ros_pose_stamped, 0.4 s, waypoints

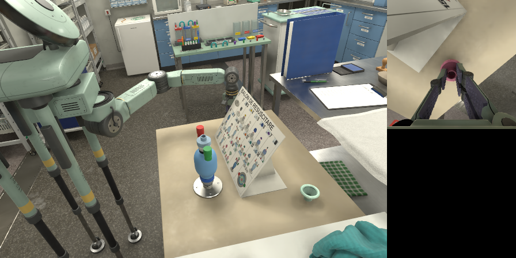R 816 206 56, 0 0 -100, -66 75 0, 20. Base. Camera 493 -862 767, 8 82 -57, 98 -16 -10
pose: {position: {x: 0.8157, y: 0.2056, z: 0.0564}, orientation: {x: 0.354, y: -0.935, z: 0.001, w: 0.000}}
gripper: {position: 0.0195}
base: {forward: 0.0000, left: 0.0000, turn_left: 0.000}

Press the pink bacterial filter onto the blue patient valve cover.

pose: {position: {x: 0.7861, y: 0.2105, z: 0.1264}, orientation: {x: 0.351, y: -0.937, z: 0.002, w: 0.000}}
gripper: {position: 0.0114}
base: {forward: -0.0004, left: 0.0003, turn_left: 0.000}
